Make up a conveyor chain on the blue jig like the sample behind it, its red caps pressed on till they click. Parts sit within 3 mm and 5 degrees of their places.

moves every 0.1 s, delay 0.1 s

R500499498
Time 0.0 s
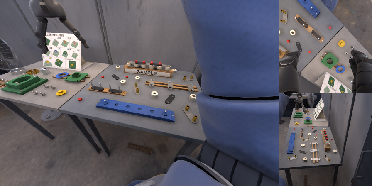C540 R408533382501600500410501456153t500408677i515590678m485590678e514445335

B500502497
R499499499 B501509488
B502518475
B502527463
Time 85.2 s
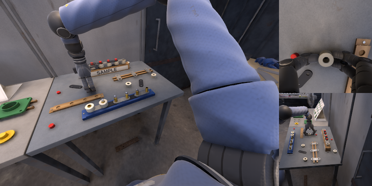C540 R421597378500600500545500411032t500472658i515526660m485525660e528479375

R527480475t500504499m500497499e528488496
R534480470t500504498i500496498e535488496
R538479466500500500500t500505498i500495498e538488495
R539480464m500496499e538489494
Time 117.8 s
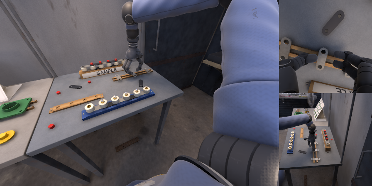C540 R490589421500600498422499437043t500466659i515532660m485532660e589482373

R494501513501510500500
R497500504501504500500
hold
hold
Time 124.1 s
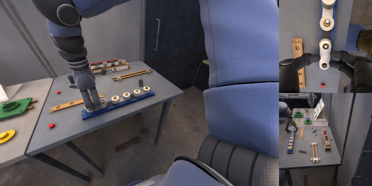C540 R449584332500600500545500411024t500475659i515521660m485521660e551461363

R500501498e500501501
Re502502502
hold
Rt500506497i500495498m500496498
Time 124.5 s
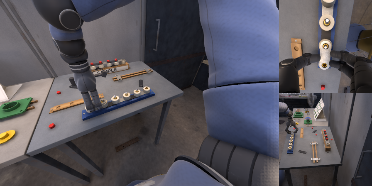C540 R449585332500600500545500411024t500475659i515521660m485521660e550461363

Rt500502499i500498499m500499499
Rt500499500i500501500m500501500
Rt500498500i500502500m500502500
Rt500496500i500504500m500504500
Rt500496500i500506500m500506500
hold
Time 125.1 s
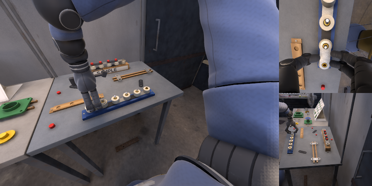C540 R449585332500600500545500411028t500473659i515523660m485523660e550461363

Rm500503500
hold
hold
R499498499t500501500
R499491499
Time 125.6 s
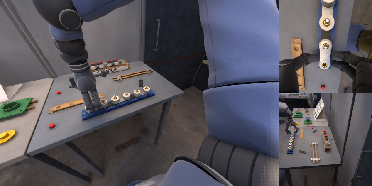C540 R449585332500600500545500411035t500470659i515528660m485527660e550461363

R500484502501498500500
R502481514501491500500
R504483529500483500500
R506491543500475499500e519501500
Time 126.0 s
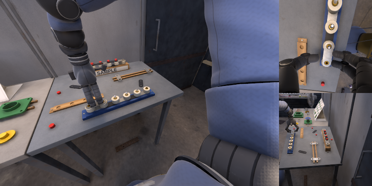C540 R450579337499600501554501416034t500471659i515528660m485528660e553459361

R507498550500471499500e516502501
R507503552501470500500e513504503
R507505552501470500500e510505504
R507507551501470500500e506505504
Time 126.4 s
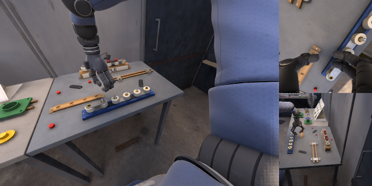C540 R453579358500600499584500446034t500471659i515528660m485528660e560460362

R507508552502470500500e503504504
R507509552502470500500e500504504
R507510552502470500500e499507507
R507510552502470500500e500518516
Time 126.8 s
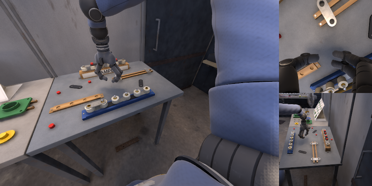C540 R456583382500600499599500489034t500471659i515528660m485528660e562462363

R507510551501471500500e500521518
R507511547501473500500e500524520
R506509541502476500500e498519516
R504507530502482500500
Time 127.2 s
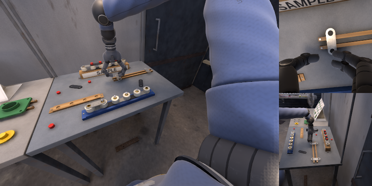C540 R459587403500600499595501531034t500471659i515528660m485528660e562470370

R502504520502488500500
R500501509501494500500
R500499503
hold
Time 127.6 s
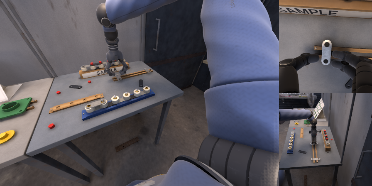C540 R460589412500600499589501546034t500471659i515528660m485528660e561472372

hold
R500506498501500500500
R501512498e502514510
R501513499e503519514
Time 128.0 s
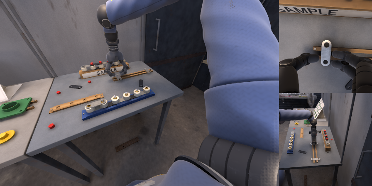C540 R461591412500600500589500546034t500471659i515528660m485528660e561473373

R501510499e502518513
R500505499e501511507
Re499506503
hold
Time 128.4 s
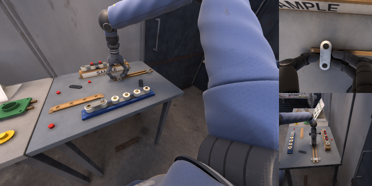C540 R461595411500600500589500546034t500471659i515528660m485528660e562478376

hold
Rt500504500i500496500m500496500
Rt500505500i500495500m500495500
Ri500495500m500495500
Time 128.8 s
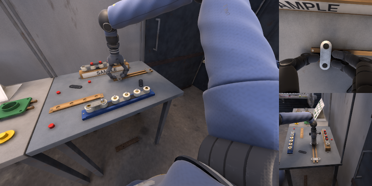C540 R461595412500600500589500546031t500473659i515526660m485526660e563478376

Rt500503500i500495500m500495500
Rt500498500i500495500m500495500
Rt500498499i500499500m500499500
Rt500502498i500498499m500498499
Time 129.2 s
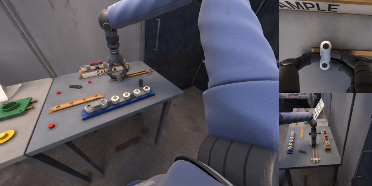C540 R461595412500600500589500546025t500474660i515521661m485521661e563478376

Rt500505497i500497498m500497498
Rt500509496i500494497m500494497
hold
Ri500493497
R500497499m500493497
R500495498
R500490495500502500500
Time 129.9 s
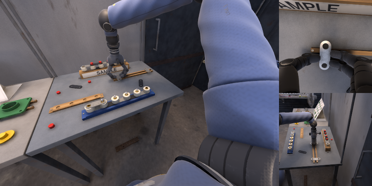C540 R461595412500600500589500546024t500475659i515521660m485521660e563478376

R501486489500506499500
R503484479500513499500
R504484468500520500500
R506484461500525500500
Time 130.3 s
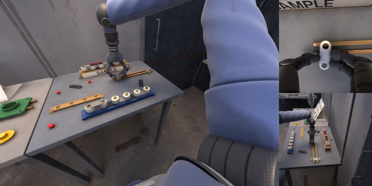C540 R462590405500600500595500532024t500475659i515521660m485521660e565476375

R506485457500527500500
R506486455500529500500e514497496
R506487455499529500500e512493493
R506487455499529500500e509484486
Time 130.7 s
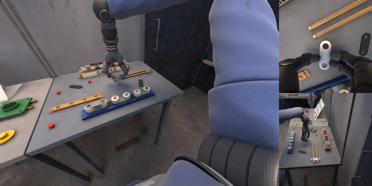C540 R465584387500600501600500491024t500475659i515521660m485521660e572475373

R506488454499529500500e509484485
R507489454499529500500e509492491
R507490455499529500500e509498496
R506492455498529500500e507498497
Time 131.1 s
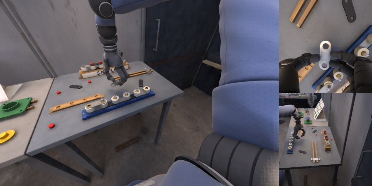C540 R468579368500600502586501449024t500475659i515521660m485521660e576469367

R506494454498529500500
R505496458499527500500
R505499464499523500500
R503502472499517500500
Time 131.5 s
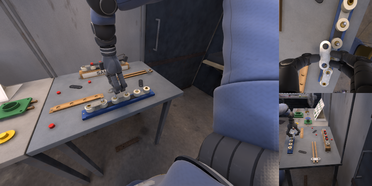C540 R471577350500600502558502418024t500475659i515521660m485521660e578467366

R502503482499511500500e500501500
R500502490498506499500
hold
hold
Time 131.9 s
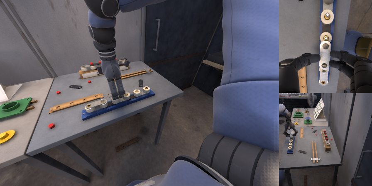C540 R472579343500600500545500411024t500475659i515521660m485521660e578467365

hold
R504499501500499501500
R508501503
R511504504501500501500
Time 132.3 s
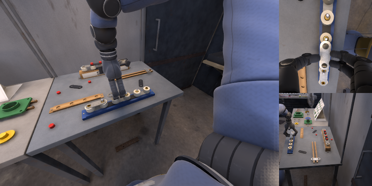C540 R474579344500600500546500411024t500475659i515521660m485521660e579467366

R510506504
R506508502
R501510500
R499511499
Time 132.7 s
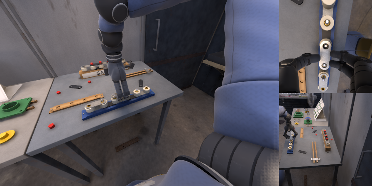C540 R477582346499600501546501411024t500475659i515521660m485521660e583470367

R499509499
R500504499
R500501498
Re502500499
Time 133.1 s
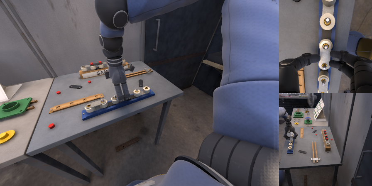C540 R477586346499600501546501411024t500474659i515521660m485521660e582472369

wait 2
Rt500507497i500495498m500495498
Rt500502499i500498499m500498499
Rt500499500i500501500m500501500
Rt500497500i500502500m500502500
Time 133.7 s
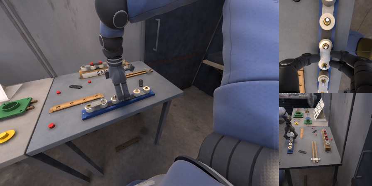C540 R477585346499600501546501411025t500474659i515521660m485521660e582471368

Rt500496500i500504500m500504500
Rt500495500i500505500m500505500
Rt500498500i500505500m500505500
hold
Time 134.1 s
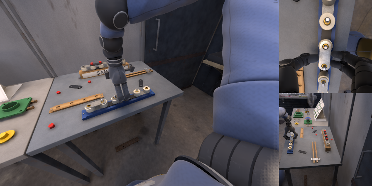C540 R477586346499600501546501411033t500470659i515525660m485525660e582471368

Rt500501500
hold
R500498499
R500491500
R501484503500501500500
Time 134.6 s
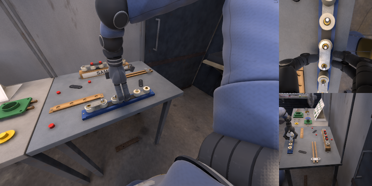C540 R477585346499600501546501411035t500471659i515528660m485528660e582471368

R506481515500508500500
R512482528500515500500e523500493
R517489540500520500500e525494486
R520496546500523500500e523498489
